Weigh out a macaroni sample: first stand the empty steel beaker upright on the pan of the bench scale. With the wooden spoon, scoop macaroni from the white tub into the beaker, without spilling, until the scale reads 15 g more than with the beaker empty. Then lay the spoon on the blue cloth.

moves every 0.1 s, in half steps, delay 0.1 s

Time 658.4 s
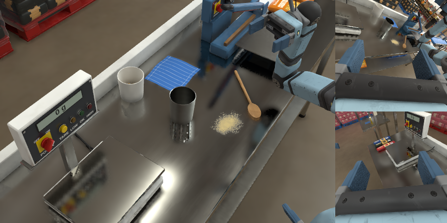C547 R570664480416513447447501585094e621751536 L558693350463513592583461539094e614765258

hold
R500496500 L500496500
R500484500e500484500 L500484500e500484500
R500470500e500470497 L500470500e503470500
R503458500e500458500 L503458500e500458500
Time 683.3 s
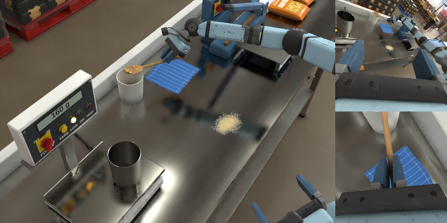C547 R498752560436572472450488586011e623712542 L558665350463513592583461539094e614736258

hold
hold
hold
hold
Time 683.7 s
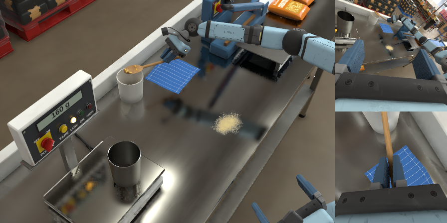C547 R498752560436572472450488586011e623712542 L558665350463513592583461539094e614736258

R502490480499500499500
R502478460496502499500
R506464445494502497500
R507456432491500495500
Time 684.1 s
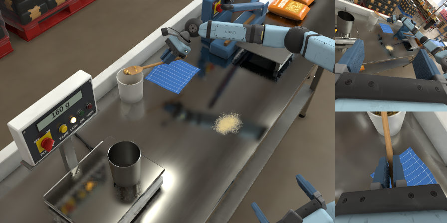C547 R499749554436572472451490586011e625711543 L558665350463513592583461539094e614736258

R506456428491500495500
R504456426491500495500e507486507
R506456428491500495500
R506458428491500495500
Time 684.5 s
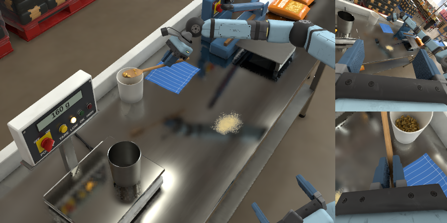C547 R500739538440573468451497587011e628705546 L558665350463513592583461539094e614736258

R506458425493500496500
R506462422494502494500
R507468421494502494500
R507474418496500496500
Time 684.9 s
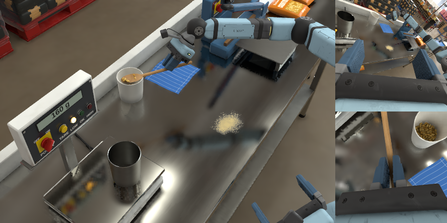C547 R501731521442574465452504588011e628702546 L558665350463513592583461539094e614736258

R508484414497500497500
R508492411499502499500
R507494409499502499500
R507498409499502499500
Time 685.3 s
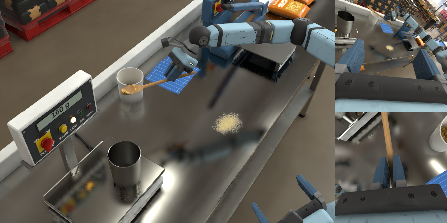C547 R503727502443574465453506588011e626703545 L558665350463513592583461539094e614736258

R508498411501502499500
R508500411501502499500
R510500409
R510500409499502499500
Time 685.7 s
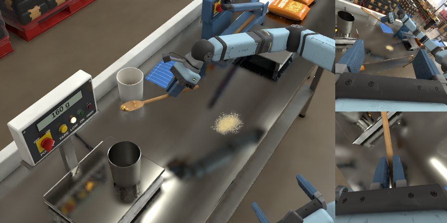C547 R505727482444575466455506589011e620708542 L558665350463513592583461539094e614736258

R508500411500502497500
R507498409501502499500
R508498408501502499500
R508498411500502497500
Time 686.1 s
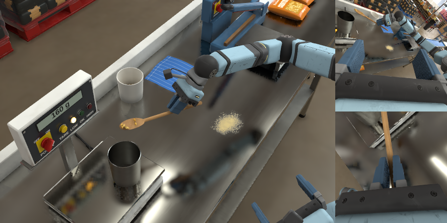C547 R507727462444576467456506590011e612715535 L558665350463513592583461539094e613736258

R508494416503502494500
R507488426505502489500
R502480452508502480500
R498474476511500474500
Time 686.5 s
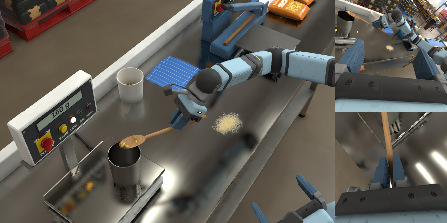C547 R508725444449581471458507591011e601721525 L558665350463513592583461539094e613736258

R498476490510498479500
R499484496508500486500
R500492500
R500498500
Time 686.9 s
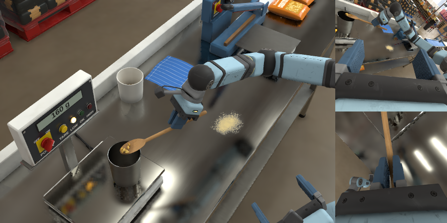C547 R508721442461589477459506591011e592718518 L558665350463513592583461539094e614736258

hold
hold
hold
R497496497497502494500
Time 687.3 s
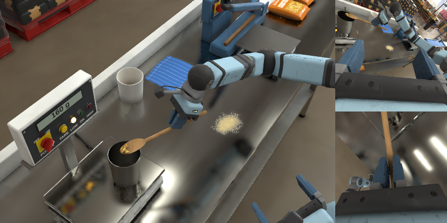C547 R508721442461589477459506591011e592718518 L558665350463513592583461539094e614736258

R494490494493504487500
R490486493491508480500
R487484490490510476500
R486480489487512473500
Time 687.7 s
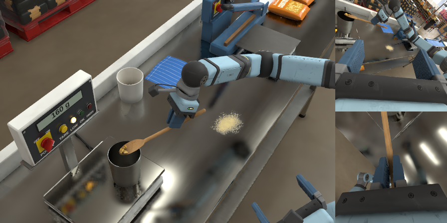C547 R506719441471592473465516592011e589718515 L558665350463513592583461539094e614736258

R486478489485512472500
R483476489487512473500
R483478489487514473500
R484480488487514473500
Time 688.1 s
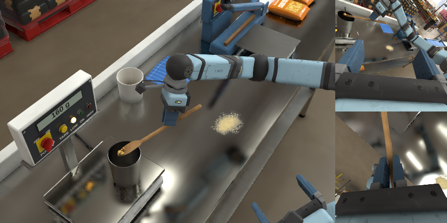C547 R503714439487593465479531592011e582716508 L558665350463513592583461539094e614736258

R486478489487512473500e474484472
R486478489485512472500e477472483
R486478489485512472500e480466489
R484478490485512475500e480466489
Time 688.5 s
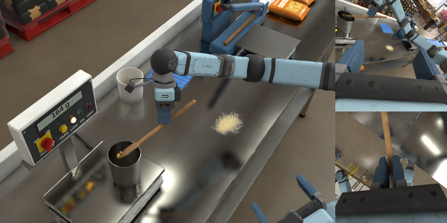C547 R499709436504590456496544590011e576712502 L558665350463513592583461539094e613736258

R484478490488512478500e483474486
R489484492491508483500e487482488
R494490494494506489500e493488493
R497494497497504494500e496490499
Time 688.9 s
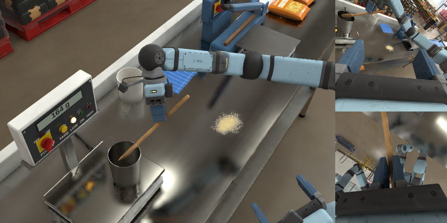C547 R497705434514584448510551586011e573706499 L558665350463513592583461539094e613736258

hold
hold
hold
hold
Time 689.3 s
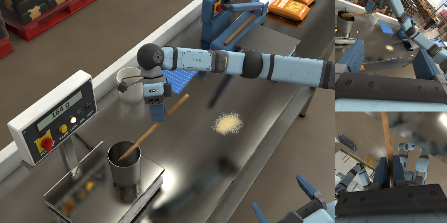C547 R496705434515584448511551585011e572705499 L558665350463513592583461539094e614736258

R507496507503496506500
R516492512506492511500
R523486519507488518500
R526480528512484522500
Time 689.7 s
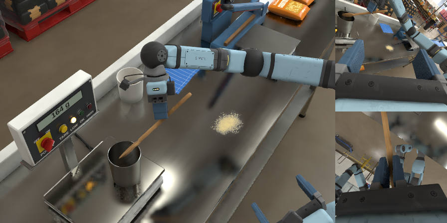C547 R499704436512586451505549587011e573705501 L558665350463513592583461539094e614736258

R519478546515478520500e518466542
R507482565517476514500e513450541
R493484582519474507500e512436537
R485488594520472502500e509426531
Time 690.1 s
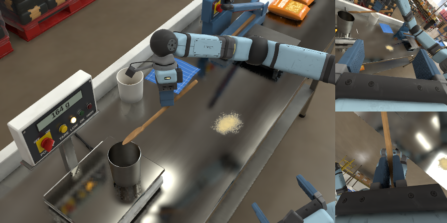C547 R502700447507592463484538591011e577698510 L558665350463513592583461539094e613737258

R479492602520474502500e513430529
R482498605520476502500e516442527
R484506604517478503500e520456525
R485512602514480505500
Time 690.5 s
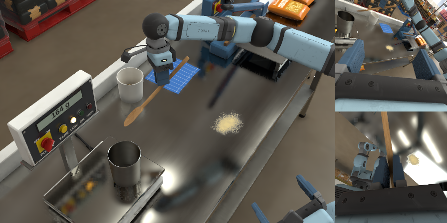C547 R498699470512597479465524591011e580684517 L558665350463513592583461539094e613737258

R486514601513482507500
R488516602514482505500
R485516602513480504500
R485516602511480505500
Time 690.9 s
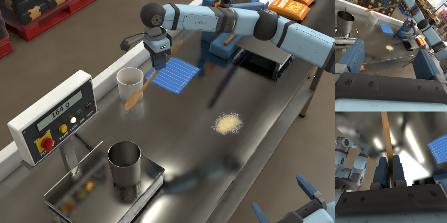C547 R495701490511599488453515587011e584680521 L558665350463513592583461539094e614736258

R486516601513482507500
R486516601513482507500
R486516601513482507500
R485516599513482507500
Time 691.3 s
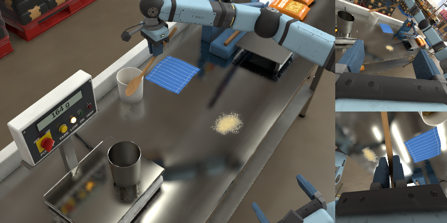C547 R492706515507600500439505579011e586679523 L558665350463513592583461539094e614736258

R483516601513480507500
R483516601513480504500
R483516601513482504500
R483514598513482507500
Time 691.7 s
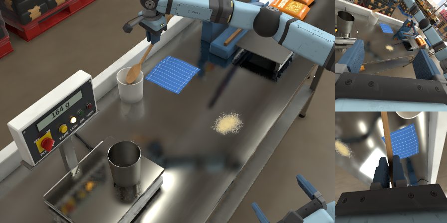C547 R488709538503599510428496569011e586678523 L558665350463513592583461539094e614736258

R485514594513482507500
R486512587513484507500
R489510567509488505500
R491508544506490503500
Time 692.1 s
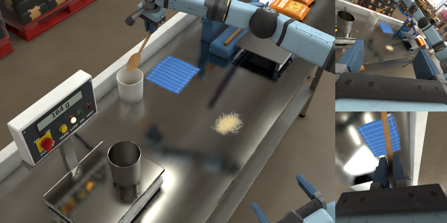C547 R486712558498598518420487559011e582677519 L558665350463513592583461539094e614736258

R493504521
hold
hold
hold
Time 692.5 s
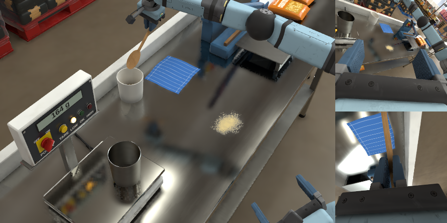C547 R485713562496598520418486556011e579676515 L558665350463513592583461539094e614736258

hold
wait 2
R499500499
hold
R499500499501500501500
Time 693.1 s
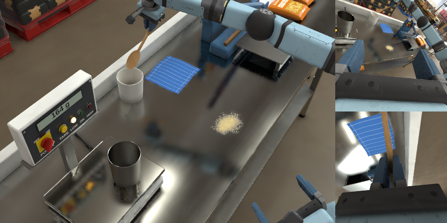C547 R485713562496598520418486556011e579676515 L558665350463513592583461539094e614736258

hold
hold
R497508492506500497500
R493520482513498493500
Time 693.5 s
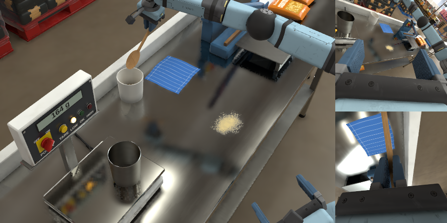C547 R484713562496598521419485556011e579676516 L558665350463513592583461539094e614736258

R488532472522498488500
R487540468528498485500
R485544463529498487500
R487546462528498488500
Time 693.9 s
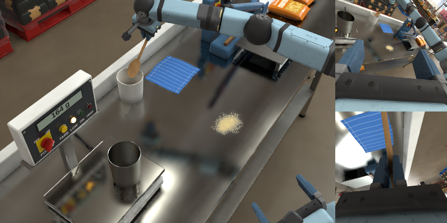C547 R482721556504592538416483552011e577679513 L558665350463513592583461539094e614736258

R488548466525498488500
R488548469521500490500
R488544475515500493500
R490536479508500497500
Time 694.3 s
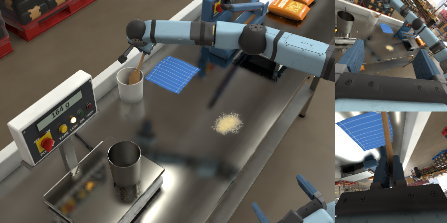C547 R479731548511584554414481548011e573685507 L558665350463513592583461539094e614736258

R494532483
R497528489499500501500
R499524496487500504500
R501520501479500507500
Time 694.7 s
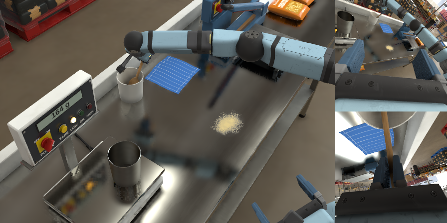C547 R478738545511583554414480548011e571688502 L558665350463513592583461539094e614736258

R501516501475500509500
R500514500473498510500
R502506507475498509500
R506498514478500509500
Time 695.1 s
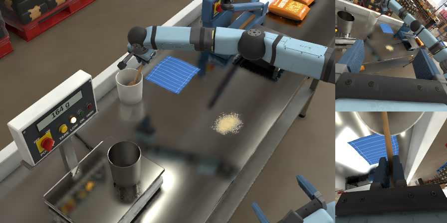C547 R478742546505592538415483551011e573689506 L558665350463513592583461539094e614736258

R512492520479502510500
R513492524476502513500
R517492528473502513500
R519494527472504515500
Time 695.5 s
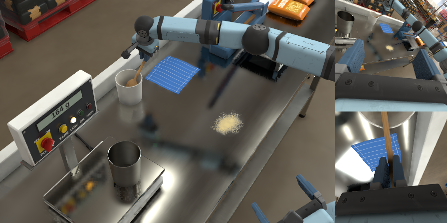C547 R480740550497598521417486554011e577689512 L558665350463513592583461539094e614736258

R522500524471506519500
R526504519471508519500
R526508516471510519500
R523514514471510519500
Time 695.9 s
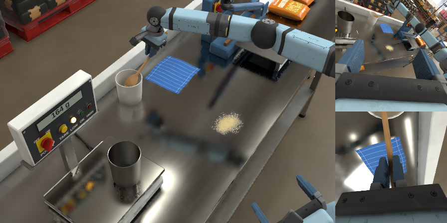C547 R485740555484599500422487561011e587691523 L558665350463513592583461539094e614736258

R521516515469510518500
R520516519471510516500
R520518522472508517500
R519522524474508522500
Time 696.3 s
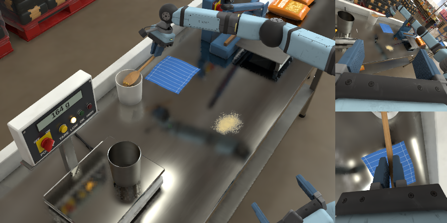C547 R490744559470593480429492570011e596694531 L558665350463513592583461539094e614736258

R516524518476506524500
R514524514481506529500
R511524508484506529500
R509520503485506527500
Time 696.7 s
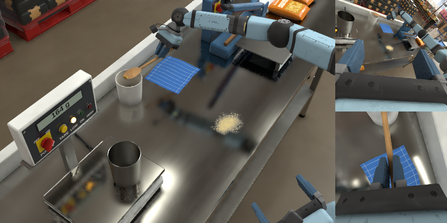C547 R494749563452581467434490574011e605699536 L558665350463513592583461539094e614736258

R506514500488506521500
R503510500492506514500
hold
R501502499
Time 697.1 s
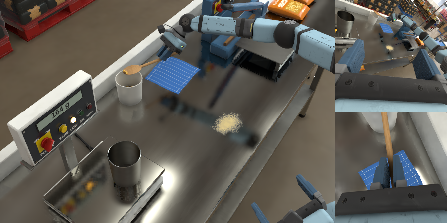C547 R495752563439571464439488578011e613702540 L558665350463513592583461539094e614736258

hold
hold
hold
R499492499507500496500
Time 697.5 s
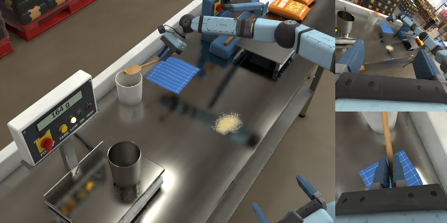C547 R495752563439571464439488578011e613702540 L558665350463513592583461539094e614736258

R494482497513498490500
R490470493518498481500
R490466490524498476500
R489462492525500474500
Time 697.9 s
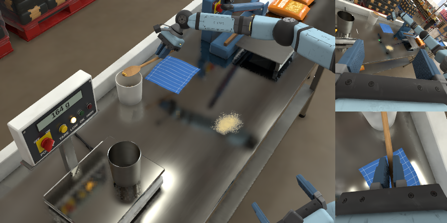C547 R493748562448580471436486576011e611700539 L558665350463513592583461539094e614736258

R489460495525500474500
R489460495526498473500
R489460492526498473500
R489460492525498474500
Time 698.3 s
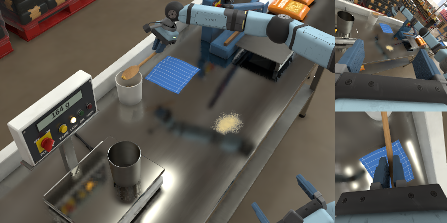C547 R491739560466593488432484572011e603694536 L558665350463513592583461539094e614736258

R489460492526498475500
R487464490528500474500
R486468486529500475500
R484476479531498480500
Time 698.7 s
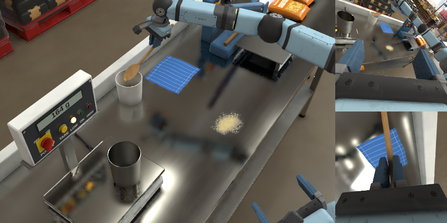C547 R488731558485599508429484569011e593689529 L558665350463513592583461539094e614736258

R483482475532498481500
R480486475532498481500
R478486474532498481500
R480488472532498481500
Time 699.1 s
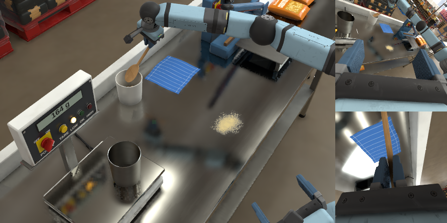C547 R484726553499595532425478563011e584685521 L558665350463513592583461539094e614736258

R481496471531498482500
R483516472528500485500
R483538472524500487500
R487546476517500491500
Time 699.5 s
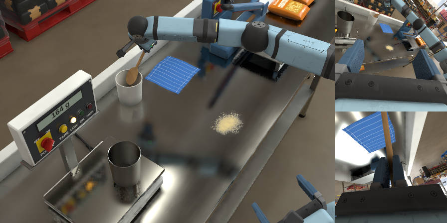C547 R480728547511585552422475557011e575685510 L558665350463513592583461539094e614736258

R490544482510500496500
R493538487
R494534489499500501500
R496526496489498506500
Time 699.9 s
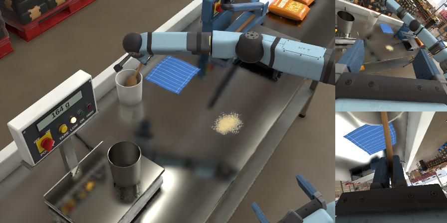C547 R478737543513581557421474556011e570689502 L558665350463513592583461539094e614736258

R500522506482498507500
R502520510476500510500
R500522506473500513500
R499522504473500513500
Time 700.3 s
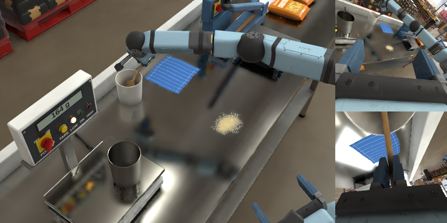C547 R478742544507589545423476559011e572691504 L558665350463513592583461539094e614736258

R499518507476500510500
R503506511479500510500
R507496515482500510500
R510490521479500510500
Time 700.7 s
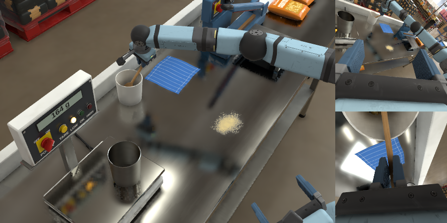C547 R478744546499595530425480563011e575692509 L557665350463513592583461539094e614736258

R513490524476500513500
R519496524472504517500
R523500522471506522500
R523504519471508522500
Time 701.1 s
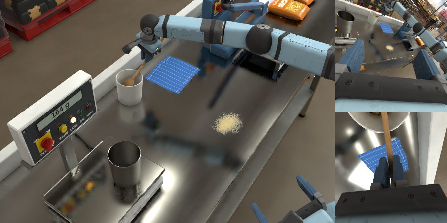C547 R482743551488599511428484567011e582692517 L558665350463513592583461539094e614736258

R524508515469508520500
R523512511469508520500
R523516511471508519500
R527518512471508519500
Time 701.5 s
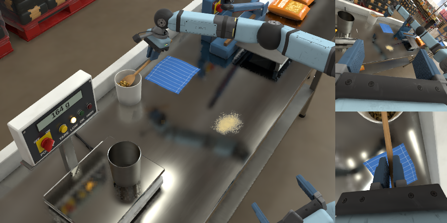C547 R487745554472596490434489575011e594696529 L558665350463513592583461539094e614736258

R531516514472508520500
R529518514476506527500
R524520509481504531500
R520522505484504531500
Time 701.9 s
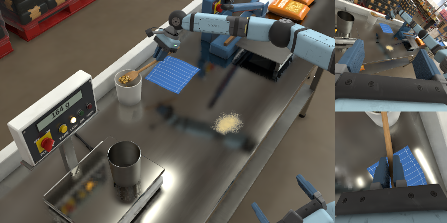C547 R492748557454585474440492580011e607699537 L558665350463513592583461539094e614736258

R514522500485504530500
R510518498489504523500
R507512498492502514500
R504506499496500507500
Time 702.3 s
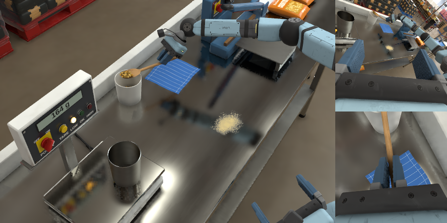C547 R495753557438572468444489582011e618701542 L558665350463513592583461539094e614736258

hold
hold
hold
hold
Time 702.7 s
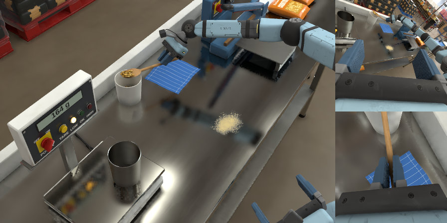C547 R496753557437570467444488582011e619702543 L558665350463513592583461539094e614736258

hold
hold
R497492503506500497500
R497484506510498493500
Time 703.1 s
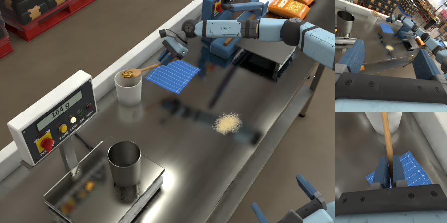C547 R496753557437571468444488582011e619702543 L558665350463513592583461539094e614736258

R496476507515494487500
R496472510521494481500
R493470510522494480500
R493470507521494481500
